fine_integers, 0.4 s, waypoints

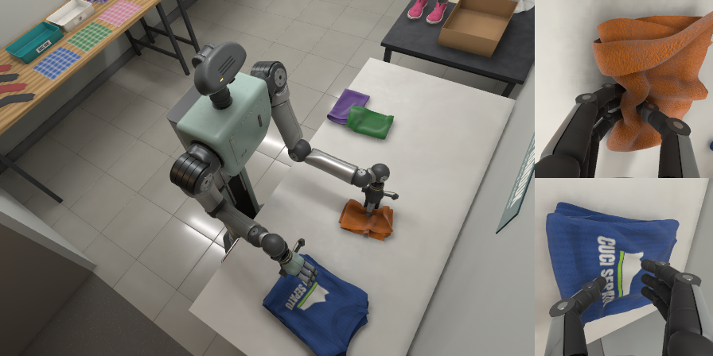R 458 -254 953, 44 2 -90, 90 2 44, 50, tips 0 -35 145, 23 33 147, 0 33 146, -23 33 147. L 550 185 824, 3 -20 -98, 12 -97 20, 20, tips 0 25 145, 23 -5 148, 0 -12 147, -23 -5 148. Base. Camera 694 -551 2266, -38 39 -84, 84 52 -14
45846,-25422,95298,19465,19995,4656,5034,0,-3499,14504,2303,3287,14659,0,3305,14650,-2303,3299,14658,54951,18534,82360,29310,1877,246,1987,0,2539,14549,2303,-514,14832,0,-1219,14656,-2303,-504,14813,0,0,0

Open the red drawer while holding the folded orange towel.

45867,-25427,95279,19458,19996,4639,5063,0,-3492,14512,2303,3400,14673,0,3413,14602,-2303,3410,14651,54853,18463,82161,29330,1879,206,0,0,-219,13440,2303,886,14032,0,81,14157,-2303,896,14013,4,-15,-4
